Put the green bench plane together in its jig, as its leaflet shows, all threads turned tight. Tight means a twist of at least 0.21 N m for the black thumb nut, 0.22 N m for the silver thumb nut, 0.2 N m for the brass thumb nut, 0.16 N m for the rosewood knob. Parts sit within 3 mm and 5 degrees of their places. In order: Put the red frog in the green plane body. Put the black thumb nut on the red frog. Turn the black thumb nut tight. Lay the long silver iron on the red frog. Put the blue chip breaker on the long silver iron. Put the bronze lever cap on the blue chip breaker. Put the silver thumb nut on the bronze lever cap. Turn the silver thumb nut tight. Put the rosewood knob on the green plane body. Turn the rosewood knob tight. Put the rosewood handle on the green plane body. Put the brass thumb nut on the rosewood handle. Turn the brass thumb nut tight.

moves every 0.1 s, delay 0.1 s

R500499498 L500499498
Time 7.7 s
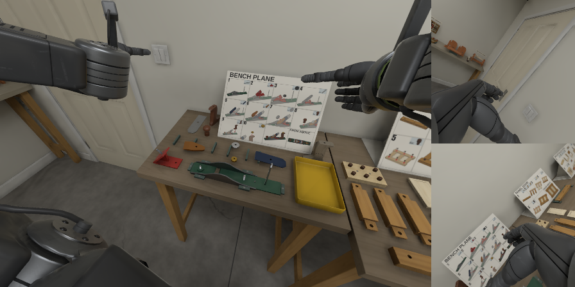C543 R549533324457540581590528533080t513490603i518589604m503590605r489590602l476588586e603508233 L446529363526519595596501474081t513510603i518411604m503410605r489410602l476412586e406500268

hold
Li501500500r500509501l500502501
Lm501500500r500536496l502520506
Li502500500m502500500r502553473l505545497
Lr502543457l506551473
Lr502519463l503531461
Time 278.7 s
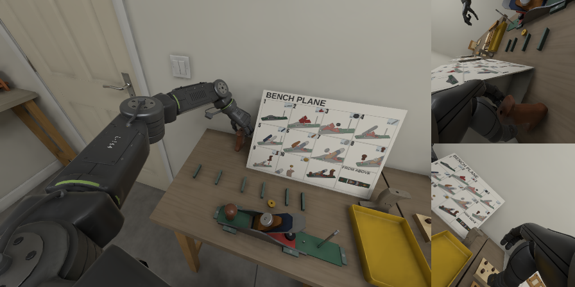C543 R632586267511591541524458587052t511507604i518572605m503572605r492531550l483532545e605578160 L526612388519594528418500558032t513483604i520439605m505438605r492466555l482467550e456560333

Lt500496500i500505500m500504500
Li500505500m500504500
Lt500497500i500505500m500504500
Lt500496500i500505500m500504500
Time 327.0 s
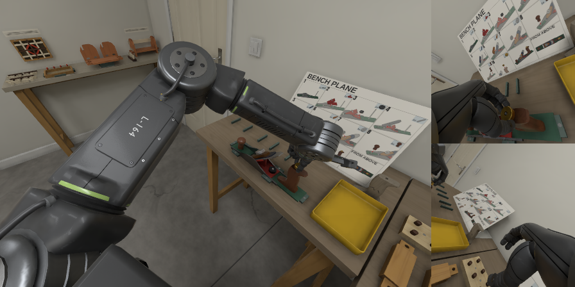C543 R632586267511591541524458587052t511507604i518572605m503572605r492531550l483532545e605578160 L565604337499600500462499408020t513478605i520445605m505445606r492466555l482467550e485532323

L498500499500533499500t501486496i499505498m500506497r500500498l500500498
L498500499500544499500t502480493i499508497m500509496
L498499500500549499500r500500498l501500498e470508513
L498499500500550500500t501482494m499510496r500500498l501499498
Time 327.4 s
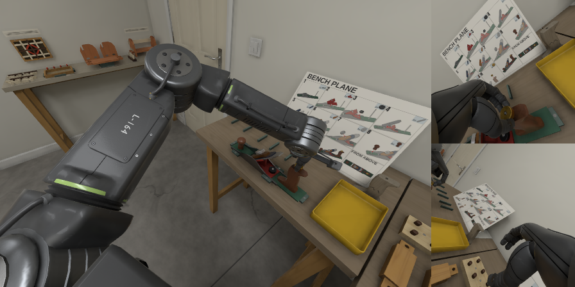C543 R632586267511591541524458587052t511507604i518572605m503572605r492531550l483532545e605578160 L565605336499600500427499432017t514475604i520445605m505446605r492466553l482467548e477534327

L499499500500551500500i498509497r500500498
L499499500499551499500r500500498l500500498
L499499500499551499500
L498499500499550498500t500483494r500500498l500500498
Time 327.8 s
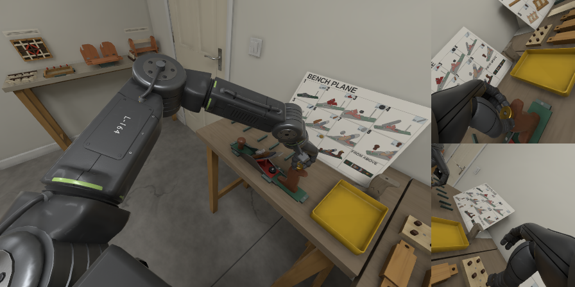C543 R632586267511591541524458587052t511507604i518572605m503572605r492531550l483532545e605578160 L565605337498600500401498484017t513475604i519445605m504446605r492466551l482467546e470541331

L498499500499551499500
L498499500499551499500
L498499500499551499500r500499498l500499499
L498499500499551499500e537522491
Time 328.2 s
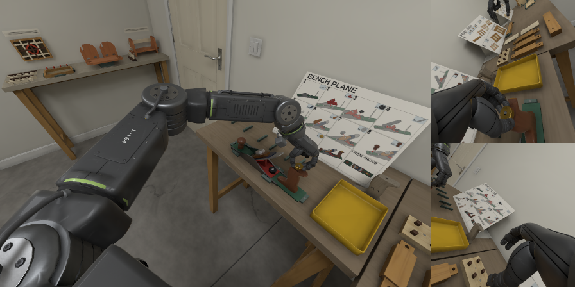C543 R632586267511591541524458587052t511507604i518572605m503572605r492531550l483532545e604578160 L565605337499600500412499547017t513475604i519445605m504446605r492465549l482466544e473555332

L499499499500549499500
L499499499500535499500
L498499499500519499500t499483494r499499499l500499499
L498499499
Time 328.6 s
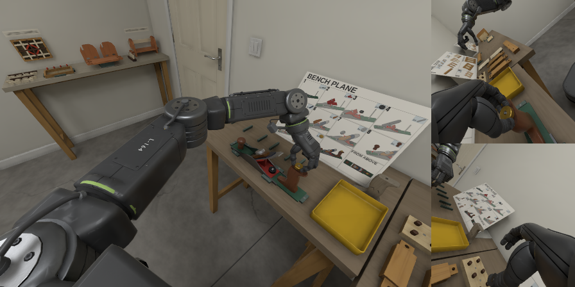C543 R632586267511591541524458587052t511507604i518572605m503572605r492531550l483532545e604578160 L565605337500600499436501577017t513475604i519445605m504446605r491464548l482465543e483559328

hold
hold
Lt500487496i499507498m501507497
Lt500496499i500502499m500503499
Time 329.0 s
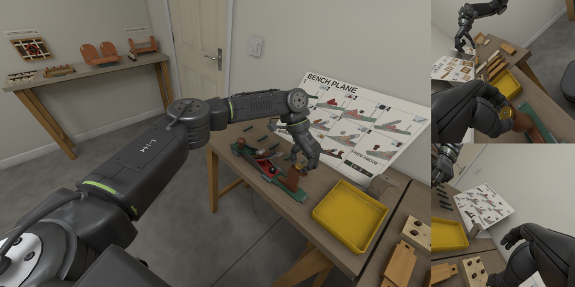C543 R632586267511591541524458587052t511507604i518572605m503572605r492531550l483532545e604578160 L565605337500600499436500577017t512475604i519445605m504446605r491464547l482465543e484559328

L498499499500498500500t500501500i500499500m499500500
L498499499500494500500t500501500i500499500m499499500
L498499500501479500500t500501500i500498500m500498500
L498499500501461500500t500502500i500497500m500498500e467488511
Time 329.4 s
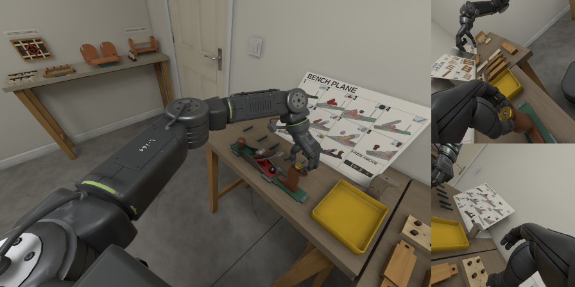C543 R632586267511591541524458587052t511507604i518572605m503572605r492531550l483532545e604578160 L565605337499600500430500572021t512478604i520443605m504444605r491464547l482465543e482558329

L498499500501448500500m500497500
L498498499500442499500m500498500
L498498498500441498500t500502500m501498500r500500501l500500501e478456501
L499498498500441498500r500500502l501502502
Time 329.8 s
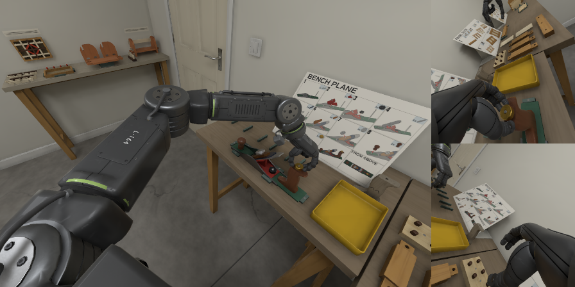C543 R632586267511591541524458587052t511507604i518572605m503572605r492531550l483532545e605578160 L565605337498600501401498517026t512479604i520441605m504441605r491464547l482465543e470549332

L499498498500441498500r500500503l500502502
L499498498499441498500r500500503l501502503
L499498499500441499500r500502505l500501504
L499499500500440499500t501501501
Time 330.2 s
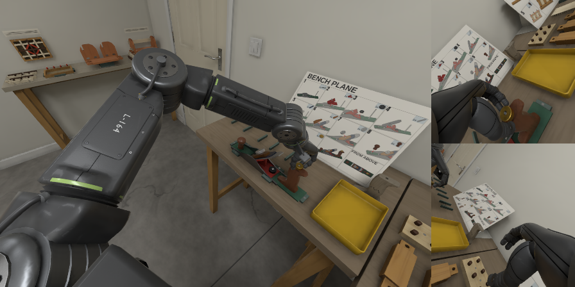C543 R632586267511591541524458587052t511507604i518572605m503572605r492531550l483532545e605578160 L565604336499600499413498451027t512480604i520441605m505440605r491465552l482467547e474533328

L499498500501440499500m501500500l500500502e534497488
L499499500501443500500r500500502l501500501
L499498499502459500500l501500501
L499499499l500500501
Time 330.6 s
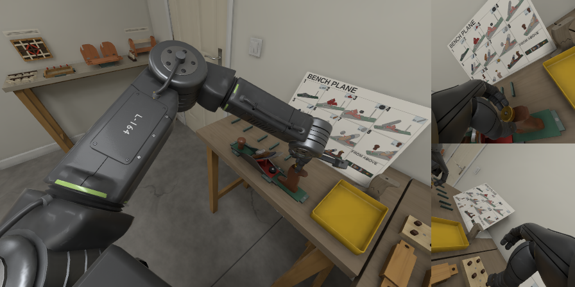C543 R632586267511591541524458587052t511507604i518572605m503572605r492531550l483532545e605578160 L565604337500600499459499409028t513481605i520441605m505440605r491466555l482467549e484532324

Li500499501l500500501
L499499499500498500500
hold
hold
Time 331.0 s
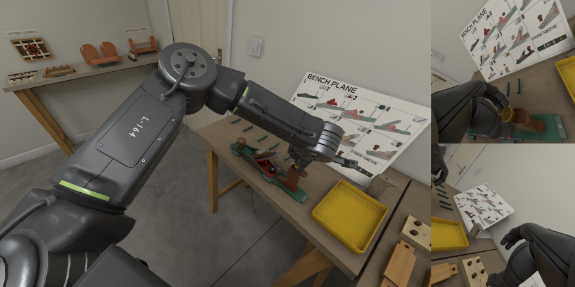C543 R632586267511591541524458588052t511507604i518572605m503572605r492531550l483532545e605578160 L565604336500600500465500406029t513481605i520440606m506440605r491466555l482468550e486532323

hold
L498500500t500495500i500504500m500503500
L498500500500501500500t500493500i500506500m500505500
L498500500500502500500i500507500m500505500
Lt500499500i500507500m500505500
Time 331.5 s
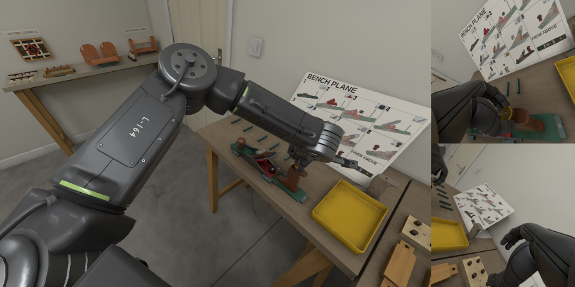C543 R632586267511591541524458587052t511507604i518572605m503572605r492531550l483532545e605578160 L565605337500600500464500407020t513477605i520444606m506444606r491466555l482468550e485532323

L499499500500502500500t500494498i500503499m500502499
L499499499500504500500t501486496i499506498m500505498r500500498l500499499
L498499499500518500500t501479493i499509497m499508497l501500498
L498499500500533500500t501478492i499510496m499509496r500500497l501500498e477502510
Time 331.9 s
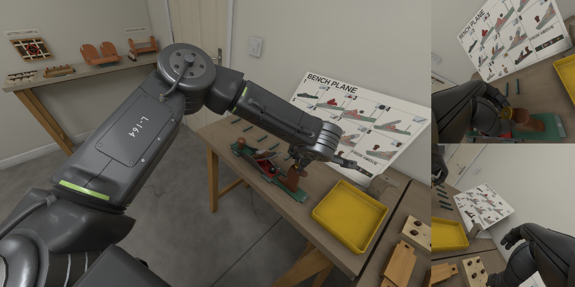C543 R632586267511591541524458587052t511507604i518572605m503572605r492531550l483532545e604578160 L565605336499600500458499409018t513476605i520445606m505445605r491466554l482467549e484533324

L498499500500545500500i498511496l501499498
L498499500500549499500m500509496r500500498l501500498
L498499500500551499500r500500498l500500498e473511512
L498499500499551499500t502480493r500500498l500500498
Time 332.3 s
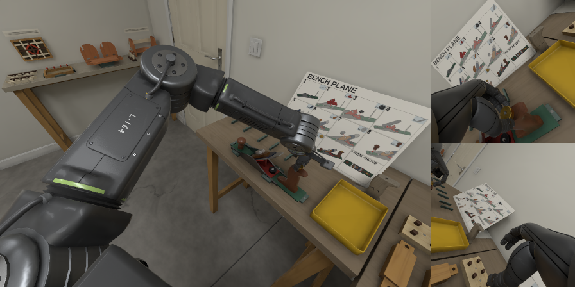C543 R632586267511591541524458587052t511507604i518572605m503572605r492531550l483532545e605578160 L565605336499600500418499443017t513475604i520445605m505446605r491466552l482467546e474535328

L498499500500551499500
L499499500500551499500r500500498l500499498
L499499501500551499500
L499499500499551499500
